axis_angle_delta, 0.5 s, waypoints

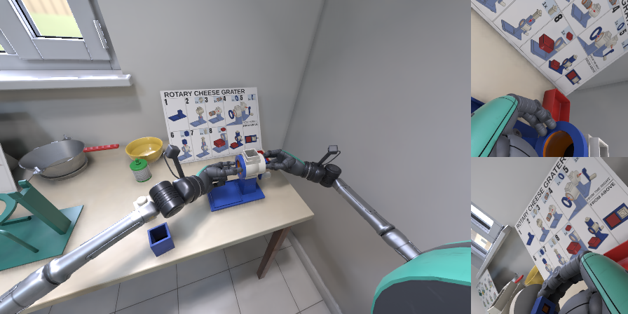R 507 -280 125, -1 100 1, 100 1 3, 16, tips 16 27 125, 23 58 125, 7 58 124, -10 43 56, -22 42 51. L 505 -173 127, -1 -100 -1, -86 0 51, 52, tips 15 -14 124, 24 -81 125, 6 -80 125, -10 -40 67, -21 -39 60. Base. Camera 157 -31 471, 73 -30 -62, -34 -94 6

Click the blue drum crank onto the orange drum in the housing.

right position: -0.1 -0.5 -0.2; rotation: 0.12 0.08 0.99 0.3; gripper: 0.1; thumb: 0.2 2.7 -0.9; index: -0.2 -1.1 -0.4; middle: -0.1 -1.1 -0.4; ring: 0.0 0.0 0.0; little: 0.0 -0.1 0.0
left position: -0.1 0.7 -0.1; rotation: -0.29 -0.16 -0.94 0.3; gripper: 4.6; thumb: 0.0 -0.8 0.0; index: 0.0 -0.1 0.1; middle: 0.0 0.2 0.1; ring: 0.0 0.0 -0.2; little: 0.0 0.1 -0.1
base: 0.0 0.0 0.0
